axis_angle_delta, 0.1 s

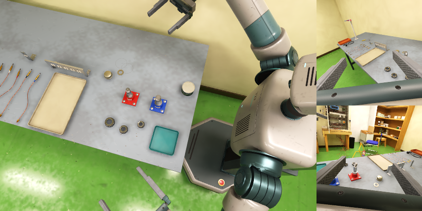R 591 -306 301, 46 87 -16, 88 -47 0, 128. L 463 387 367, 87 -44 -21, -47 -88 -9, 128. Camera 370 320 1000, 12 -32 -94, -94 -34 0

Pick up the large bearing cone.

right position: 0.4 0.2 -0.2
left position: 0.4 -0.2 -0.4; rotation: 0.35 0.94 0.00 0.7
